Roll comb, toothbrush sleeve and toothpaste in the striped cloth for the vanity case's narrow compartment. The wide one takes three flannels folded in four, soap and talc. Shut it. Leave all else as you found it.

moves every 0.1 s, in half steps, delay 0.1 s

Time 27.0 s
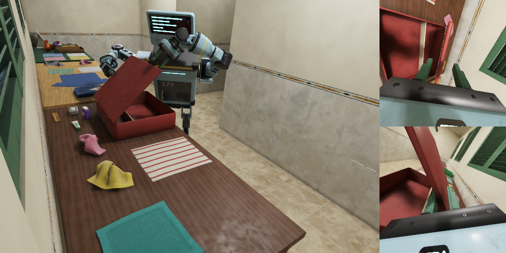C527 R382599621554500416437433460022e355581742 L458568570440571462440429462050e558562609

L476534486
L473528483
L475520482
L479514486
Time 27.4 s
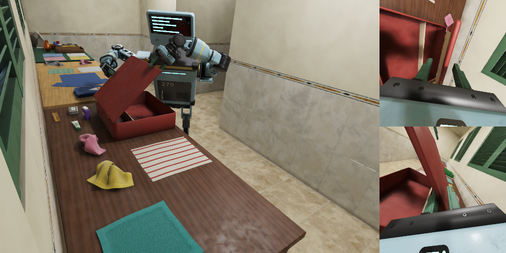C527 R382599621554500416437433460022e355581742 L453575567440570462440429463050e555566607

L484510490
L489506493
hold
hold
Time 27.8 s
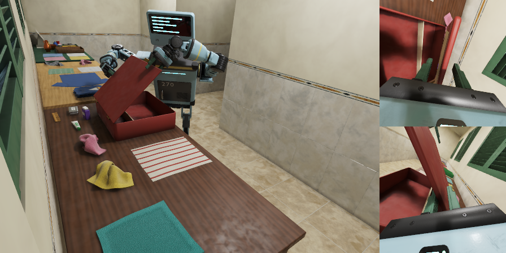C527 R382599621554500416437433460022e355581742 L450577565440570462440429463050e552567606

hold
L500498500500500500470
L499496498502500499500
L496494495
L495494497502500499500
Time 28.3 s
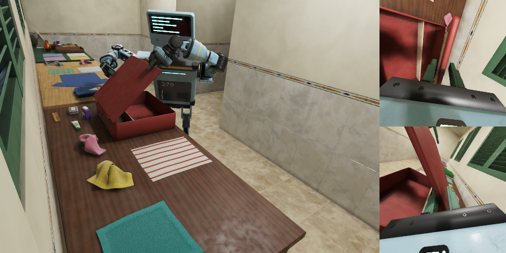C527 R382599621554500416437433460022e355581742 L450576565440571462440429462023e551567606

L496494498
L496496498502500499500
L499498498
hold
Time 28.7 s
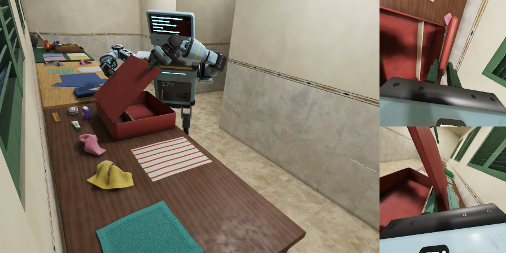C527 R382599621554500416437433460022e355581742 L449575564441572463440430461021e549566606

hold
R490500519500500500540
R476500540500500500540
R461498557500500500540
R455498562502502499535
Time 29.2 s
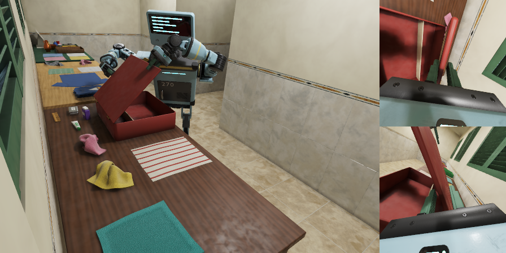C527 R380599625553500415437433461040e358579746 L449575564441572463440430461020e549566606

R462502539506506495500e535482528
R476504512511508494500e516500513
R482506499512506493500e504554517
R478506495512510493500e502614524
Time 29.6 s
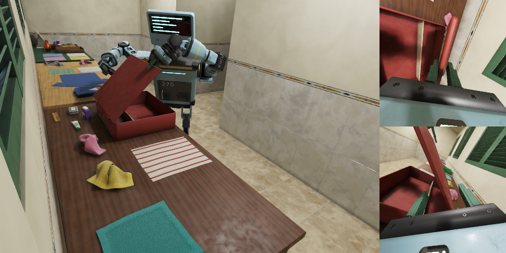C527 R372600634550502414434437460075e366576752 L449575564441572463440430461021e549566606

R471504490514516491500e501626517
R470504488517518489500e502610509
R471508487518520488500e501562502
R469510484523522487500e497494500
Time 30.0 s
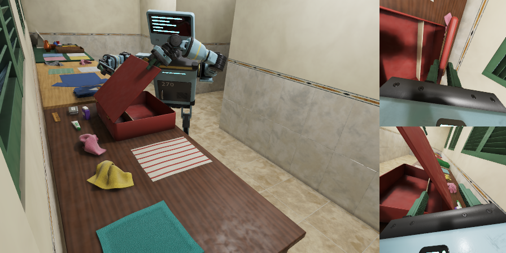C527 R367601633542508410426446461075e367600755 L449575564441572463440430461021e549566606

R468512482524522485500 L500500500
R468514480524522485500
R470516478526522487500
R468516477526520487500
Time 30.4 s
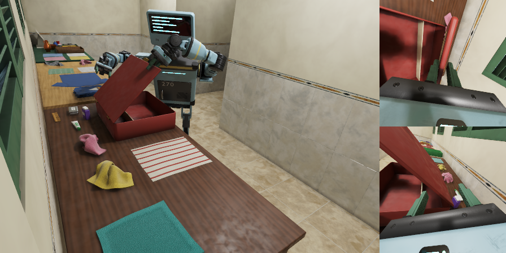C527 R360603629528520406415461466075e365593754 L449575564441572463440430461021e549566606

R465516476526520487500
R463518473528518487500
R462522469530514489500
R460526463531510493500
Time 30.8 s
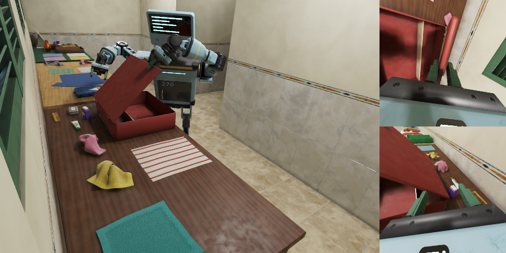C527 R352607624518537409407476472075e362573747 L449575564441572463440430461021e549566606

R463530458533506496500
R471532454534500501500
R478534454534494504500
R482536453534492504500e477460398
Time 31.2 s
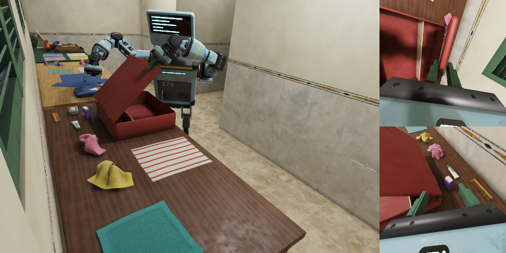C527 R344613615515557420405486472075e356555728 L449575564441572463440430461021e549566606

R486536454534490504500
R489534455533488506500
R492532455532488508500
R495534455532486508500
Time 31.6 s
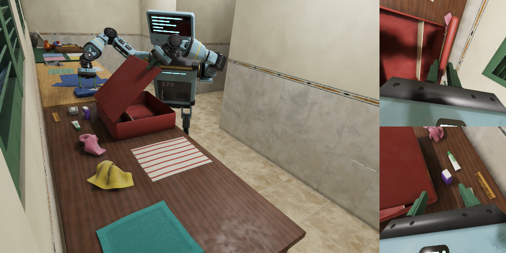C527 R341620605519576438408492462075e351548706 L449575564441572463440430461021e549566606

R494532458529486507500
R494528461526486507500
R495522468521488506500
R498518476517490505500
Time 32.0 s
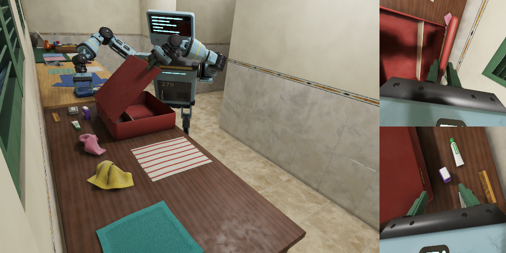C527 R339627595520589459413497451075e350547684 L449575564441572463440430461020e549566606

R497512484510494502500
R499506493504498502500
hold
hold
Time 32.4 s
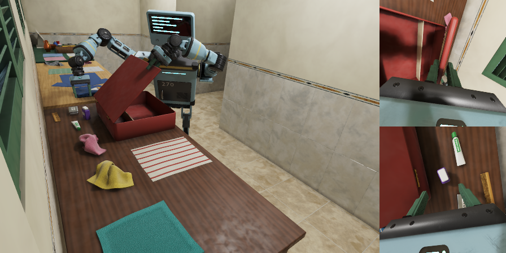C527 R339630592520593468416500446075e350548676 L449575564441572463440430461021e549566606

hold
R504508492505494503483
R509518482511486507500
R513530471513480510500
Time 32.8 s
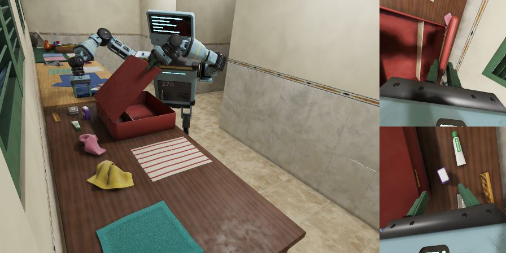C527 R339630591520593470417500445067e351548674 L449575564441572463440430461020e549566606

R515540467516478513500
R514550470512482511500
R514556476508488507500
R509556482
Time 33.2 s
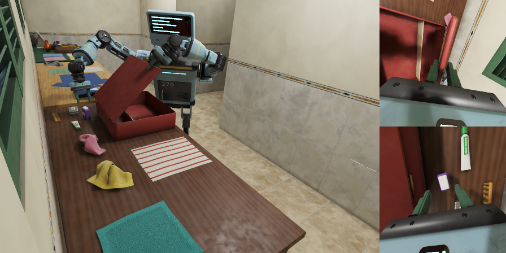C527 R342638585515597483426500433058e353551660 L449575564441572463440430461020e549566606

R507552489
R503542495
R503530497
R502516499
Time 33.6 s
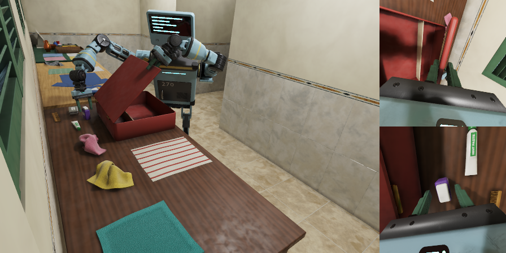C527 R344649582515598485427500431058e353556653 L449575564441572463440430461021e549566606

R500506500
hold
hold
R500500500500500500497
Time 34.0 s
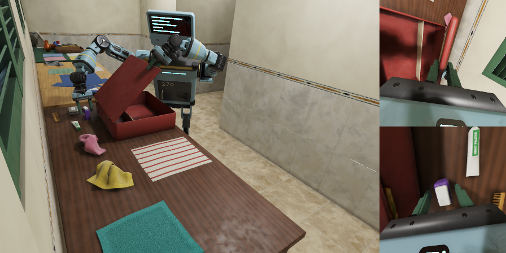C527 R344652581515598485427500432058e353557652 L449575564441572463440430461021e549566606

hold
hold
R500500500500500500497
hold
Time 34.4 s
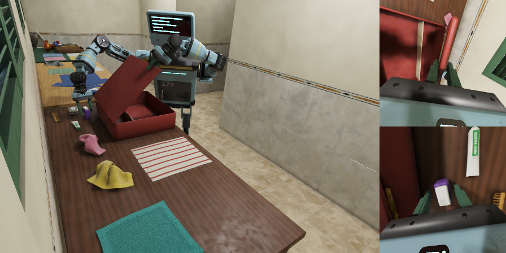C527 R344652581515598484427500432052e353557652 L449575564441572463440430461020e549566606

R500500500500500500497
hold
R500500500500500500497
hold
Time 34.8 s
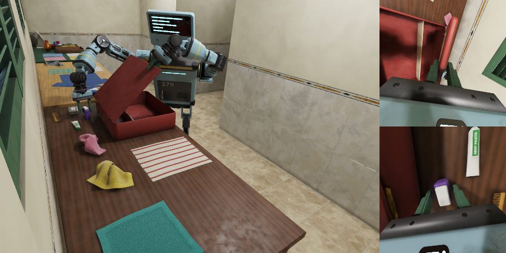C527 R344652581515598484427500432046e353557652 L449575564441572463440430461020e549566606

R500500500500500500497
hold
R500500500500500500497
hold
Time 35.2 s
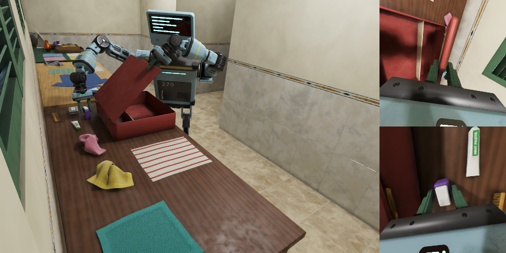C527 R344652581515598484427500432040e353557652 L449575564441572463440430461020e549566606

R498500501500500500497
hold
R500500500500500500497
hold
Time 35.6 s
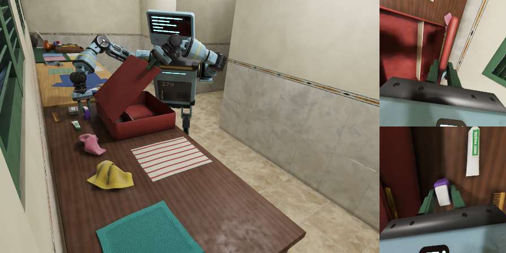C527 R344652582515598484427500432034e353557652 L449575564441572463440430461020e549566606

R500500500500500500497
hold
R500500500500500500497
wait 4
R498480504
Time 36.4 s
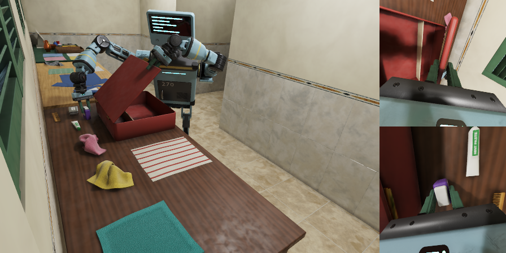C527 R344652581515598484427500432032e353557652 L449575564441572463440430461020e549566606

R498462510e499482521
R490452523501500502500e496476537
R482456541e494476546
R470472552500502500500
